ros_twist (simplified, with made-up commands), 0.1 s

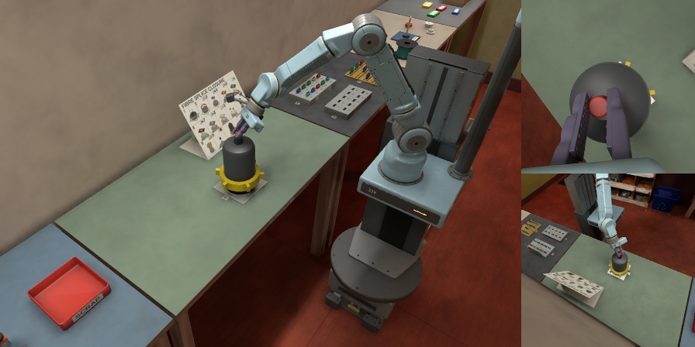R 442 -471 244, 57 -34 -75, -51 -86 0, 18. Camera 1303 264 1040, -61 -45 -66, -60 80 0

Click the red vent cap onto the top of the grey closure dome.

twist: {linear: {x: 0.002, y: -0.004, z: -0.015}, angular: {x: 0.00, y: 0.00, z: 0.00}}
gripper: {position: 0.000}
